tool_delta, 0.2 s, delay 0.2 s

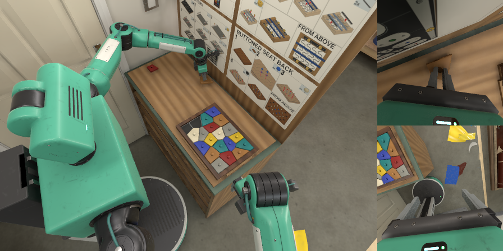R 155 668 113, 0 100 0, 44 0 -90, 110. L 73 912 875, 18 98 1, 6 0 -100, 13. Base. Camera 965, -2 86 51, 100 2 0

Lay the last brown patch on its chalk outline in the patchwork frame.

R499500499 L497542456504500475487 B500500500
